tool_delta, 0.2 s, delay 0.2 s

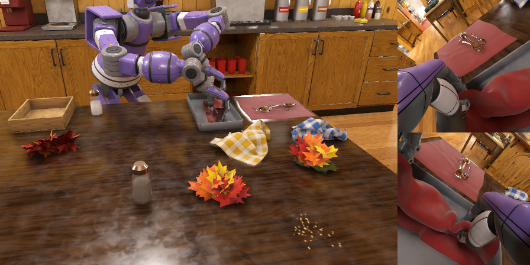R 76 481 1143, 0 100 1, 98 -1 18, 0, tips 15 43 123, 21 57 125, 5 57 125, -12 53 122. L 77 457 1315, 0 100 0, -99 0 -17, 0, tips 15 -43 122, 21 -57 125, 4 -57 124, -12 -61 121. Base. Camera 1258, 0 44 90, 100 0 0

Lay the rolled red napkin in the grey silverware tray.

R500501502500500500510t500487502i500509500m499510501r499514501 L500500508500500500507t500508502i500495501m500492501r500494501 B500500500
